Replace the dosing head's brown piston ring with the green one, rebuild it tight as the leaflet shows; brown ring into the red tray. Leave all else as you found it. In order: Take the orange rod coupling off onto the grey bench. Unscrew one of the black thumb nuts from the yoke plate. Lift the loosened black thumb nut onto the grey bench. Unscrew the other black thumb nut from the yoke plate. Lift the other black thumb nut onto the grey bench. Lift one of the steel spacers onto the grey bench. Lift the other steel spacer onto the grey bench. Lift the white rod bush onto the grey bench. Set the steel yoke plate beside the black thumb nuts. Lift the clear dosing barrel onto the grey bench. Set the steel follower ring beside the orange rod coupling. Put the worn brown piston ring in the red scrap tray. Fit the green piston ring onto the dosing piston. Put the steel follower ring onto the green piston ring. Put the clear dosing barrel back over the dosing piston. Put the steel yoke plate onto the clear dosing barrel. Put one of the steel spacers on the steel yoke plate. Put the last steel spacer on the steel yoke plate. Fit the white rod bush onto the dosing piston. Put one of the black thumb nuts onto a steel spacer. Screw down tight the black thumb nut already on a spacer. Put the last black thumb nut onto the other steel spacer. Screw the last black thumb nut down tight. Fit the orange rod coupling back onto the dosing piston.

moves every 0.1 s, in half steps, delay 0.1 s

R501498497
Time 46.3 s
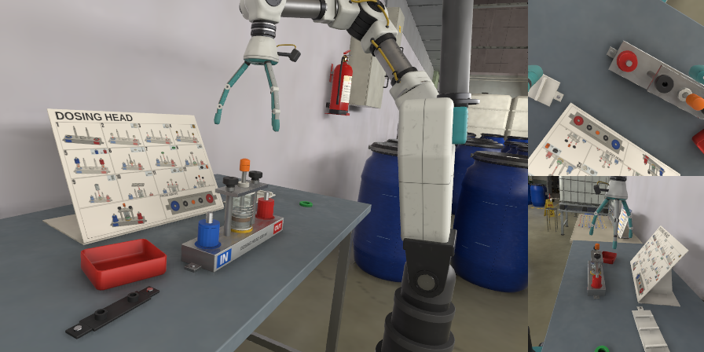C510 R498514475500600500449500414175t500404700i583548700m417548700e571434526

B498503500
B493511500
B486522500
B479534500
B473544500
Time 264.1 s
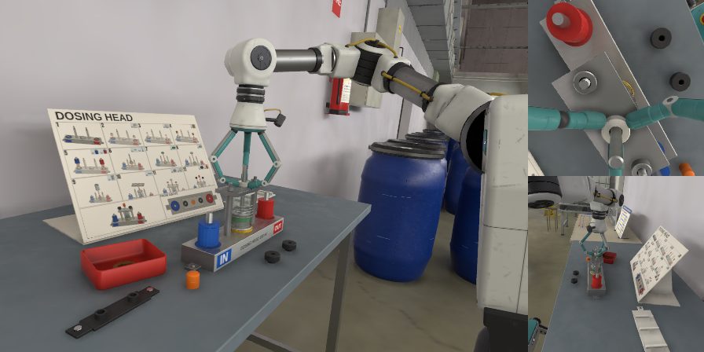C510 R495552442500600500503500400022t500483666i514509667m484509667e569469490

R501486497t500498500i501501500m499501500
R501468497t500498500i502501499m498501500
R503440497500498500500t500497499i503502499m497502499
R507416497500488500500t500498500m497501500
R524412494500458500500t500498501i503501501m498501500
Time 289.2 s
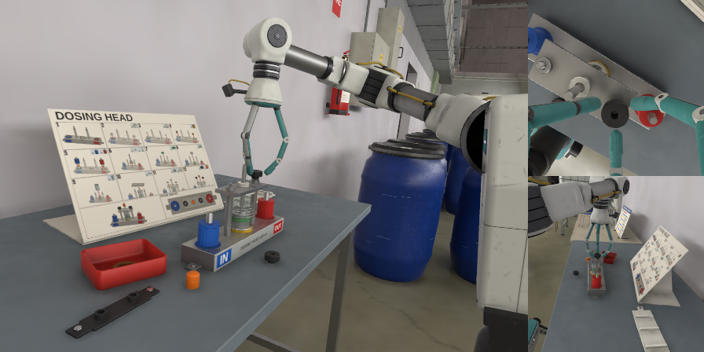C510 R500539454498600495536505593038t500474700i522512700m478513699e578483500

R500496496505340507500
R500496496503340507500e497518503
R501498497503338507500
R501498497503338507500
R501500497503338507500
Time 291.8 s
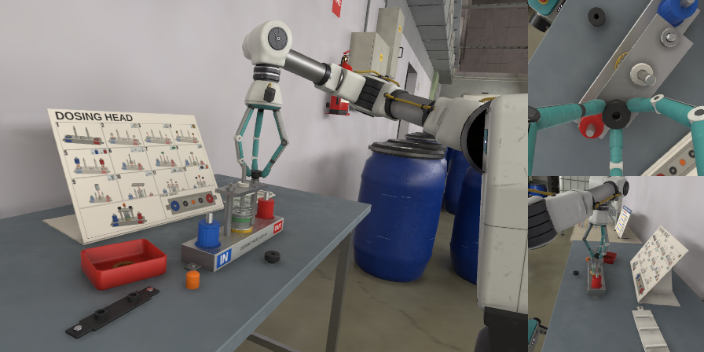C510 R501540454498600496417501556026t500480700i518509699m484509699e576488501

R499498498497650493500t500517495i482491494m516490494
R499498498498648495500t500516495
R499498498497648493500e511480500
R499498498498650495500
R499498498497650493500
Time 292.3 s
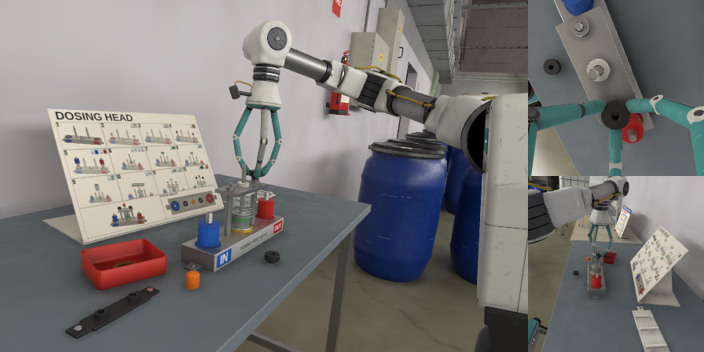C510 R501540454498600495495504600026t500480700i517509699m483509699e577485501

R499498498497650493500
R499498498495650493500
R499498498496650495500
R499498498498650495500
R499496498497648493500e509476496
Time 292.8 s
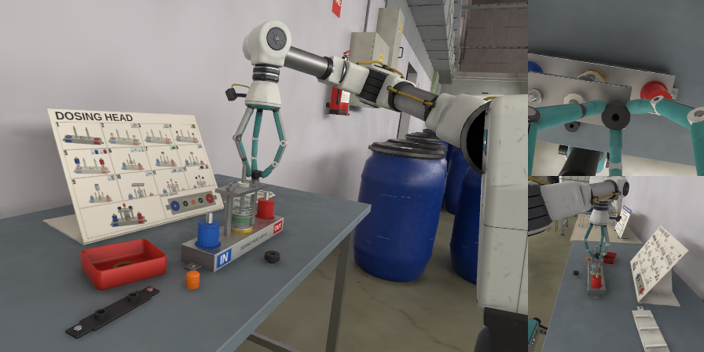C510 R500540454497600495588505547026t500481699i516510699m483510699e579482500

R501498497497648493500i484489494m518489493
R502496499495650493500
R502498499496650495500
R502498499495650493500t500511497i489492496m512491495e509480496
R501496497497648493500i488492496m513491495
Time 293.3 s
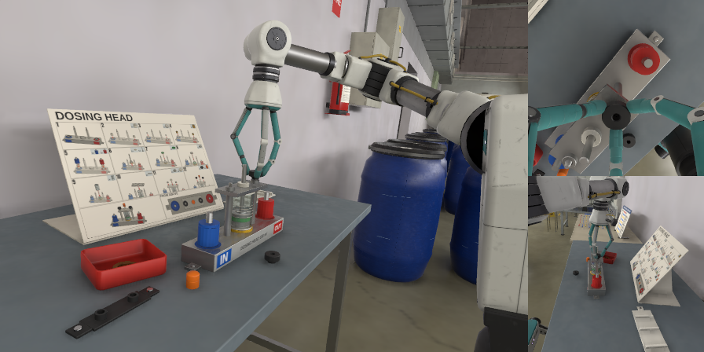C510 R500540454497600495586500449026t500481699i517510699m483510699e580477499

R501496497497648493500t500513496i486490495m515489494
R501498497497650493500t500511497i487491496m513491495
R501498497498650495500i488492496m512491495e508478494
R501496497495650493500
R501496497497648493500i487492496m513490495
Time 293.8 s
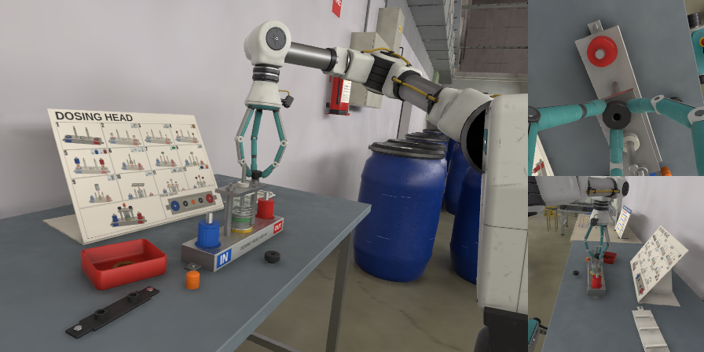C510 R500540454498600496500496400026t500481699i517510699m483510699e581472497

R501496497495648493500e509474492
R501498497498642495500
R501496497498604496500
R501498497499560498500m511491495
hold
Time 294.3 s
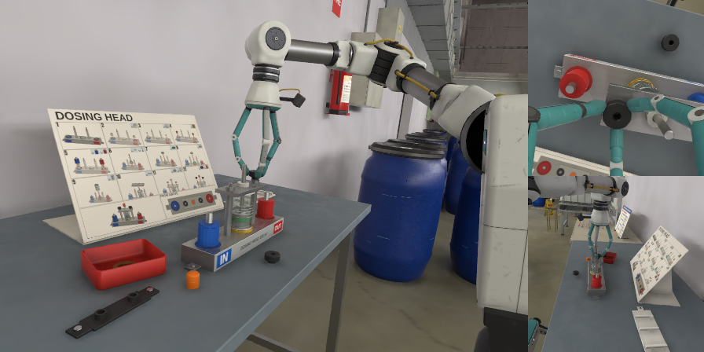C510 R501540454498600496421496439026t500481699i518510700m484510699e582467496

hold
hold
hold
R501496497500498500500t500505499i493496498m505495498
R500494496501488502500t500501500i499500500m500500501
R500490496502448504500t500499500i501500500m499500500
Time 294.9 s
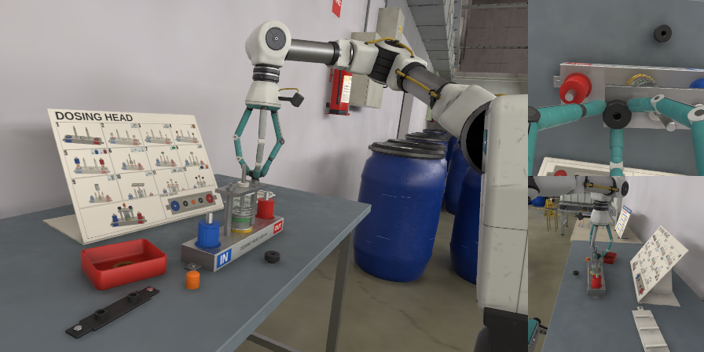C510 R500540454498600495418496443027t500481700i518510700m484510699e582467496

R500488496502400505500t500499500i501501500m499501500
R499488498502364505500t500498499i502501499m499501499
R499492498505346507500t500498499i502501499m498502499e494530511
R501496497505342507500t500495500i503502500m496502500e493528510
R501496497506340508500
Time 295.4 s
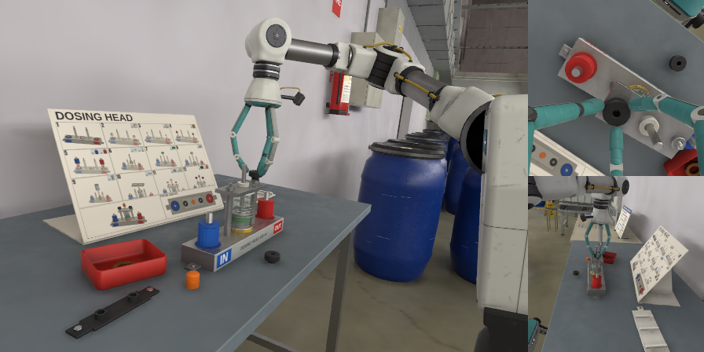C510 R500539454497600495478495403034t500477699i521512699m481512699e581471497

R503498497505338507500t500498500
R501498497505338507500e493530510
R501498497503338507500
R500498496503340507500
R501498497503340507500e497526508
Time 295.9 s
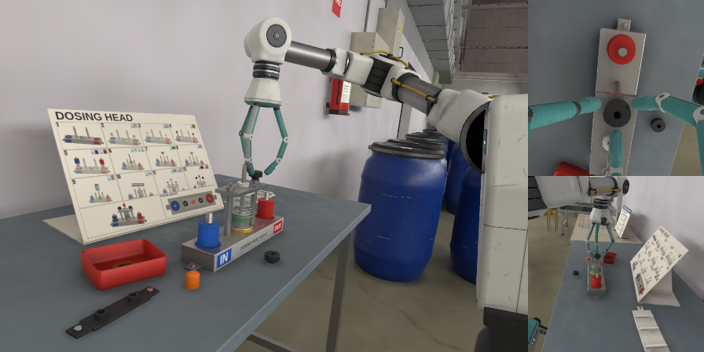C510 R500539454498600495570498429039t500474699i523513700m478513699e580476499

R501498497506340508500
R501496497506338508500
R500496496504338509500e499522507
R501498497503338507500
R501498497503340507500
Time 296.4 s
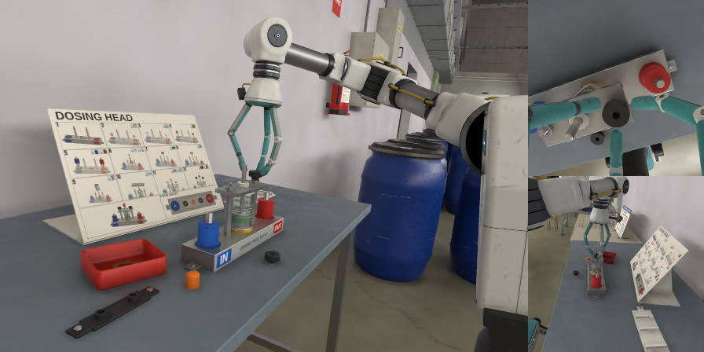C510 R500539454497600495591504541039t500474699i523513700m478513699e579481500

R501500497505340507500
R501498497506340508500e495522504
R501498497505338507500
R500496496503338507500
R500498496503338507500e497518503
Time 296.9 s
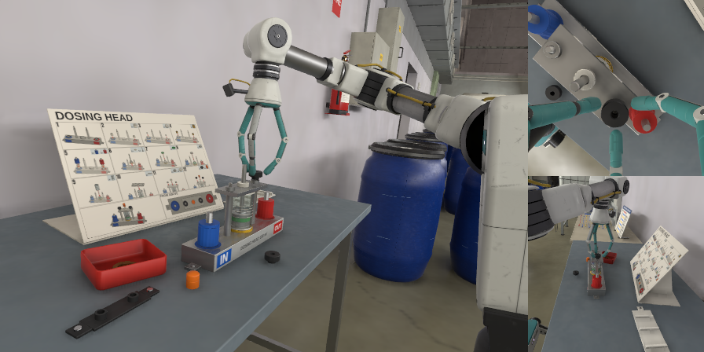C510 R500539454497600496503505600039t500474699i523513700m478513699e577485500

R501498497503340507500
R501498497506340508500
R501498497505340507500
R501504497505338507500e497522503
R499508498505346507500
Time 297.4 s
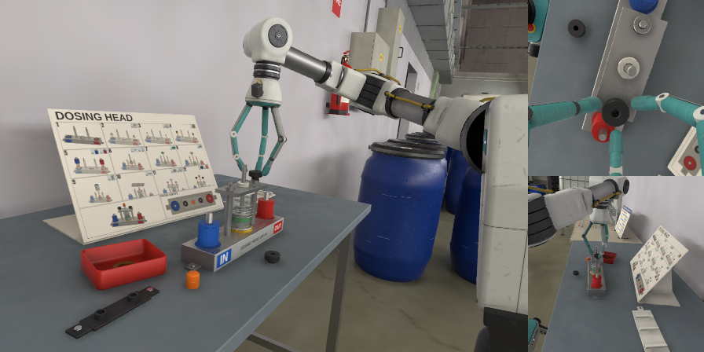C510 R500539454497600495418500557039t500474699i523513700m478513699e576488501

R500508496502388505500
R500504496502436504500
hold
Ri502499500
hold
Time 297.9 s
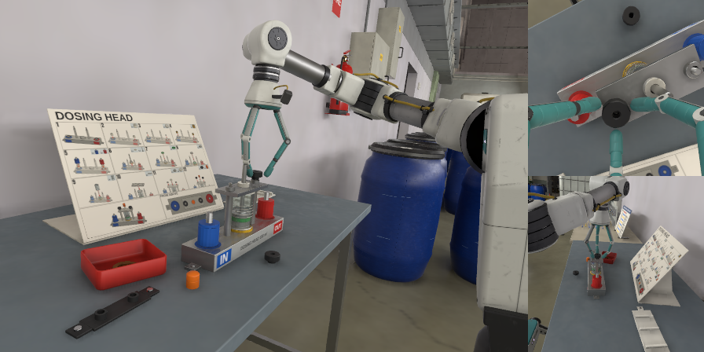C510 R500540454497600495401497489038t500474699i521513699m478513699e576491501

hold
Rt500504500i497498500m504497500
R501498497502502499500
Rt500504500i496498500m504497500
R501498497500504500500t500504500i496498500m504498500
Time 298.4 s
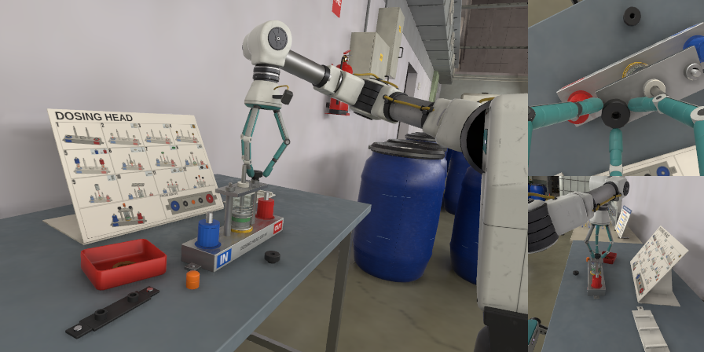C510 R500540454497600495401497489031t500478699i519511699m482510699e576491501

R501498497500506500500t500501500i500501500m504498500
R501498497500514500500i499500500m501499500
R501498497499550498500t500506498i492496497m507496497
R501498497498592495500t500510497i486492495m512493495e504490500
R501498497497626493500
